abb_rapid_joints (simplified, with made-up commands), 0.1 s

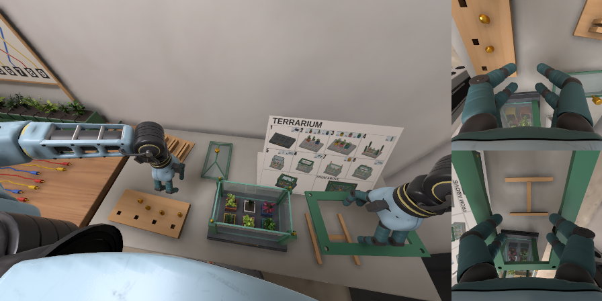R joints 97 89 -100 141 -93 88 38, 316 -290 196, 0 0 -100, -97 -23 0, 72, tips 19 -45 132, 19 43 132, -19 43 132, -19 -45 132. L joints 97 78 -118 137 -105 74 61, 321 257 120, 0 0 -100, 100 1 0, 30, tips 19 23 131, 19 -23 131, -19 -24 131, -19 23 131. Torso joints 763. Base. Head 15 53. Camera 123 18 635, 58 15 -80, 26 -97 0
T_ROB_R: MoveAbsJ [96.6,89.1,-100.0,140.5,-92.7,87.5,38.1], v10, fine, tool0;
T_ROB_R: g_MoveTo 71.9;
T_ROB_R: Set_thumb [18.5,-45.5,131.7];
T_ROB_R: Set_index [18.6,42.6,131.7];
T_ROB_R: Set_middle [-18.6,42.9,131.7];
T_ROB_R: Set_ring [-18.6,-45.2,131.7];
T_ROB_L: MoveAbsJ [96.8,77.7,-117.9,136.9,-104.9,74.5,61.4], v10, fine, tool0;
T_ROB_L: g_MoveTo 30.0;
T_ROB_L: Set_thumb [18.6,23.0,131.2];
T_ROB_L: Set_index [18.6,-23.3,131.1];
T_ROB_L: Set_middle [-18.6,-23.5,131.4];
T_ROB_L: Set_ring [-18.6,22.8,130.8];
Set_torso [763.0];
Set_base [0.0,0.0,0.0];
Set_head [14.8,53.0];

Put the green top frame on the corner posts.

T_ROB_R: MoveAbsJ [99.8,76.3,-96.4,137.8,-86.3,90.1,48.9], v600, fine, tool0;
T_ROB_R: g_MoveTo 111.7;
T_ROB_R: Set_thumb [18.5,-82.0,119.6];
T_ROB_R: Set_index [18.6,91.8,111.7];
T_ROB_R: Set_middle [-18.6,92.0,111.7];
T_ROB_R: Set_ring [-18.6,-91.9,111.7];
T_ROB_L: MoveAbsJ [96.8,77.8,-117.9,136.8,-104.9,74.4,61.3], v10, fine, tool0;
T_ROB_L: Set_thumb [18.6,23.7,131.0];
T_ROB_L: Set_index [18.6,-23.2,131.2];
T_ROB_L: Set_ring [-18.6,23.1,131.6];
Set_base [-0.1,-0.1,0.0];
